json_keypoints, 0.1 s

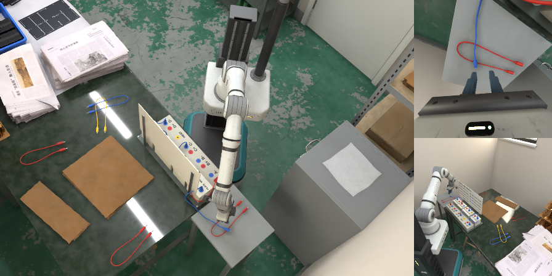R 725 48 95, 6 26 -96, -97 22 0, 28. Base. Camera 1343 -179 1888, -50 4 -87, -9 99 10
{"arm": {"points": [717.7, 17.0, 211.1, 748.2, 42.8, 95.4, 701.6, 53.5, 95.4]}, "base": [0.0, 0.0, 0.000]}

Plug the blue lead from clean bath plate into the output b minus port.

{"arm": {"points": [738.1, 7.0, 174.9, 777.5, 44.3, 65.2, 732.7, 61.0, 65.2]}}
